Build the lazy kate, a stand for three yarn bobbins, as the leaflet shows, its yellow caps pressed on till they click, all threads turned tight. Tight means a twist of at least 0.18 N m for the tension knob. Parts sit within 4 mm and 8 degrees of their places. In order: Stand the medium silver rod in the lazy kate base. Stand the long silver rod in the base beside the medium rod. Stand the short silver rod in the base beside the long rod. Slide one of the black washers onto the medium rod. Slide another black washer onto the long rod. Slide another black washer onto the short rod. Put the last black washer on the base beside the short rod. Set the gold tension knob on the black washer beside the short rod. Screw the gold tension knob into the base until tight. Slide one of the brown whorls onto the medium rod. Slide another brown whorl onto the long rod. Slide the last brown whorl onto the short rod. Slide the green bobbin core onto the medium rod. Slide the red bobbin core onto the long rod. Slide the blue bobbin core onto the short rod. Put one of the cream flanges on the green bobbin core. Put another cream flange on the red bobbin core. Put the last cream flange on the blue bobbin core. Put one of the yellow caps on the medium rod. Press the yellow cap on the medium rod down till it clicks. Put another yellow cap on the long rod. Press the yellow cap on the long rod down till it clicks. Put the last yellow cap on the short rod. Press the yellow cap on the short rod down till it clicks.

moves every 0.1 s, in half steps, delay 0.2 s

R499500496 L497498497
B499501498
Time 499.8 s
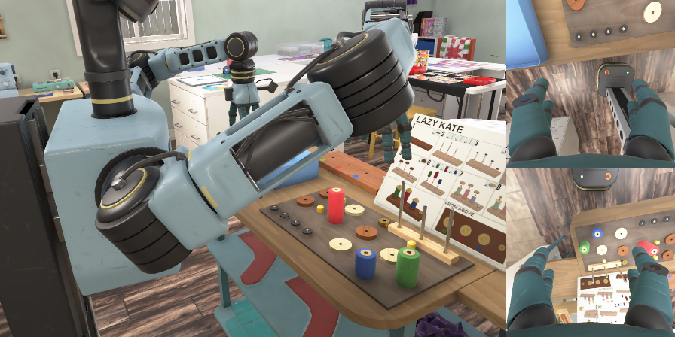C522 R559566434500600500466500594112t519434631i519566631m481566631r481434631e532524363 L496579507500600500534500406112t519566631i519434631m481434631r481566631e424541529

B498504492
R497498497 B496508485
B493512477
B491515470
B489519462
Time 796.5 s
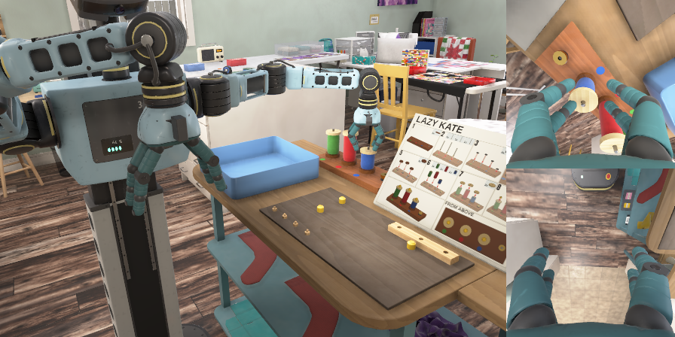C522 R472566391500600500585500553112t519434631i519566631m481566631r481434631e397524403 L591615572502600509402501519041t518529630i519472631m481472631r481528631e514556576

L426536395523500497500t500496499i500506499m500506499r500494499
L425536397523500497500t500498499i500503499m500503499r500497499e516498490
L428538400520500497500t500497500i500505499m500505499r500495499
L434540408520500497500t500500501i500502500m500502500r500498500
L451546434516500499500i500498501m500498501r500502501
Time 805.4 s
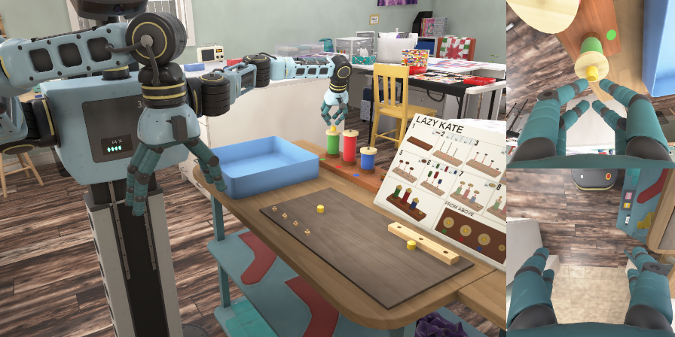C522 R472566391500600500585500553112t519434631i519566631m481566631r481434631e397524403 L575605626498593537400500493013t519519631i519490631m481492631r481509631e503551583

L496506501t500494499i500506497m500507496r500492496
L497512500t500495500i500502500m500502499r500497499
L497512500t500496501m500502500
L497514500t500496501i500498502
L499518501t500495500
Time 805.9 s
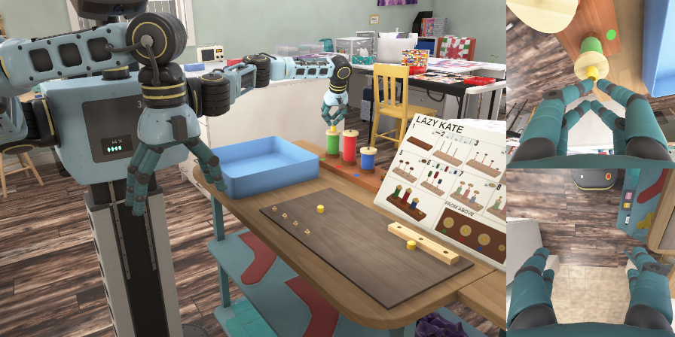C522 R472566391500600500585500553112t519434631i519566631m481566631r481434631e397524403 L575606626497593538400500493001t519515631i519498629m481494631r481506631e503551583

L500520503t500493499
Lt500496499i500499501m500506498r500494498
Lt500495497i500501500m500508496r500492496
L503512506t500497498i500498501m500504497r500496497
L503504506t500499499i500492503m500497499r500502499
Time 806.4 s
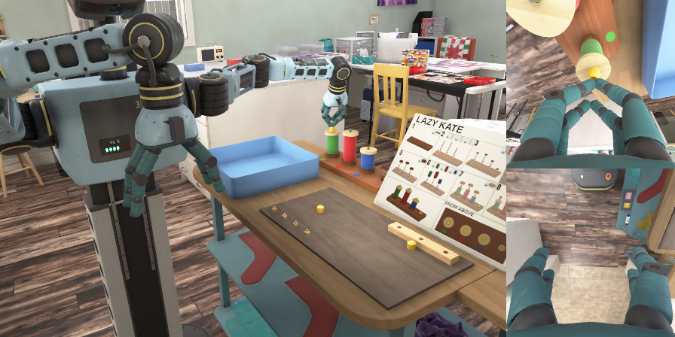C522 R471566390500600500585500553112t519434631i519566631m481566631r481434631e397523403 L574607626498593537400501493000t519512632i519499629m481494632r481507632e503551582

L501496504t500508500i500480504m500486500r500514500
L500490503i500478503m500486500r500514500
L499490501i500478502
Li500484501
Li500496500
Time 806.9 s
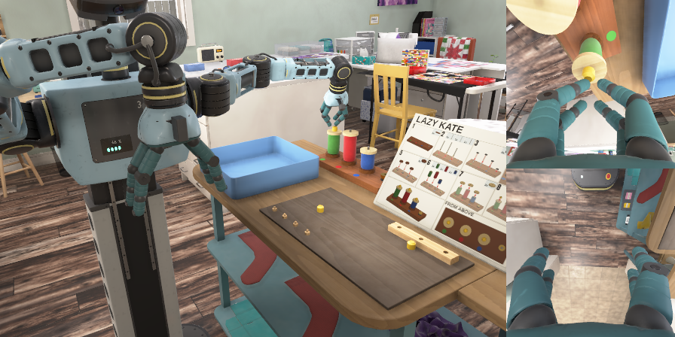C522 R472566391500600500585500553112t519434631i519566631m481566631r481434631e397524403 L575606626497593537400500493015t519518631i519487630m481484631r481516631e503551582

Li500502500
Li500504500
hold
L499494490i500502500
L499484470
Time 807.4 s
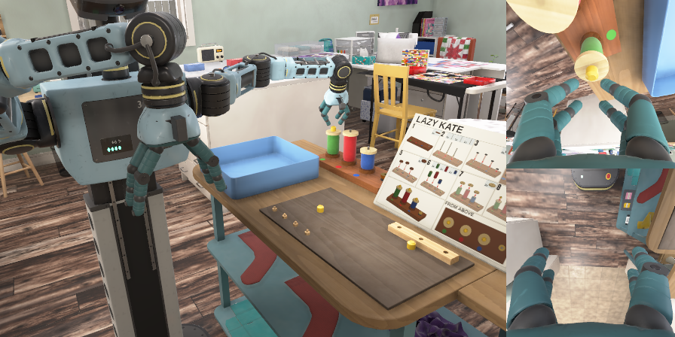C522 R472566391500600500585500553112t519434631i519566631m481566631r481434631e397524403 L575606626497593537400500493028t519521631i519477631m481479631r481521631e503551583

L497474441
L496470411
L492476390500498500500t500503500i500498500m500497500r500503500
L484488377
L476506374r500502500
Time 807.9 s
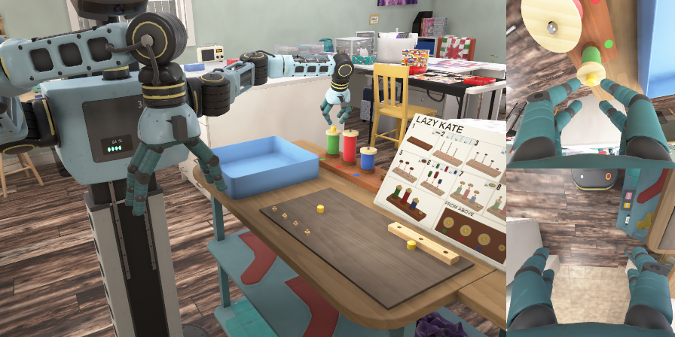C522 R472566391500600500585500553112t519434631i519566631m481566631r481434631e397524403 L575602618498593538400500493026t519521631i519479631m481479631r481521631e501549583

L469522376497496500500e489508506
L460534378
L459542380496496501500
L456546383496496501500
L456548383497496503500
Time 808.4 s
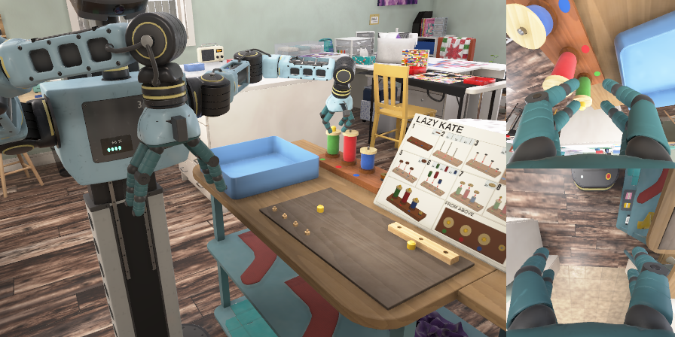C522 R472566391500600500585500553112t519434631i519566631m481566631r481434631e397524403 L571604591498592538400501491031t519524631i519477631m481476631r481523631e497548585

L456548383499496501500
L456548383499496501500e530516490
L456550383497496500500e537520486
L456548383497496500500
L455548381497496500500
